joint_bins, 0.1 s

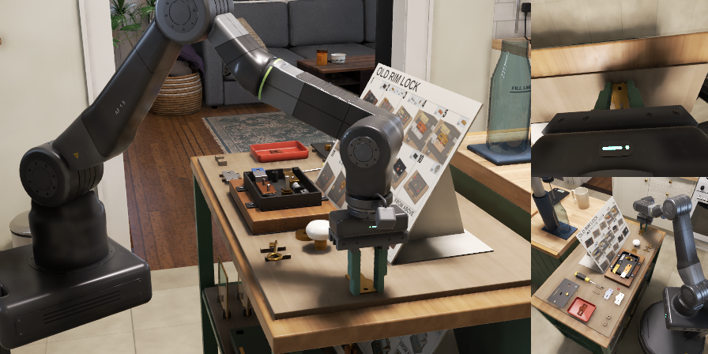R joints 61 52 60 0 68 54, 305 -578 25, 0 0 -100, -91 42 0, 28. Torso joints 365. Base. Camera -429 -1302 542, 57 76 -31, 80 -61 -2

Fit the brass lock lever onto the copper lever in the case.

128 126 127 128 131 128 50 128 128 128 128
